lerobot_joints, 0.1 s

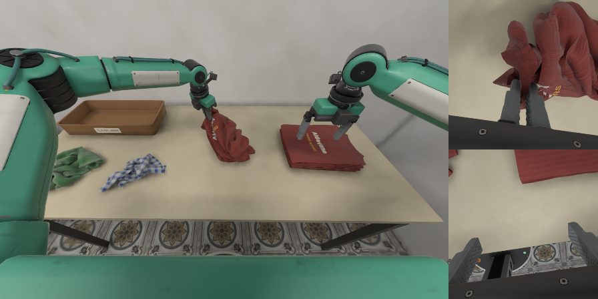R joints 94 62 -77 118 99 -103 57, 493 -307 1063, 0 0 -100, -1 -100 0, 110. L joints 106 22 -111 80 105 -65 8, 708 72 983, 16 -15 -98, -71 -70 -1, 8. Torso joints 605. Base. Head 0 48. Camera 135 -1 1395, 67 0 -75, 0 -100 0
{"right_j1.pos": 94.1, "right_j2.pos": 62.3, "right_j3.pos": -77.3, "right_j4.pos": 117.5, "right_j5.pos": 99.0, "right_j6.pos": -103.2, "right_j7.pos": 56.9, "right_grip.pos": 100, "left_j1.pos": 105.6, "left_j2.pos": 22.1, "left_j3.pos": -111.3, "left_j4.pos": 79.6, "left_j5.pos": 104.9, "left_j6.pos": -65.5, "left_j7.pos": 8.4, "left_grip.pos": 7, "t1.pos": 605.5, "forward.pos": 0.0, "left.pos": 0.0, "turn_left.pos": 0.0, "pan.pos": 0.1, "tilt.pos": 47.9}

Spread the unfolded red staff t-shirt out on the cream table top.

{"right_j1.pos": 94.0, "right_j2.pos": 62.3, "right_j3.pos": -77.3, "right_j4.pos": 117.6, "right_j5.pos": 98.9, "right_j6.pos": -103.1, "right_j7.pos": 56.9, "right_grip.pos": 100, "left_j1.pos": 108.7, "left_j2.pos": 23.3, "left_j3.pos": -108.8, "left_j4.pos": 81.4, "left_j5.pos": 105.5, "left_j6.pos": -66.1, "left_j7.pos": 9.5, "left_grip.pos": 5, "t1.pos": 606.3, "forward.pos": 0.0, "left.pos": 0.2, "turn_left.pos": 0.0, "pan.pos": 0.0, "tilt.pos": 47.9}
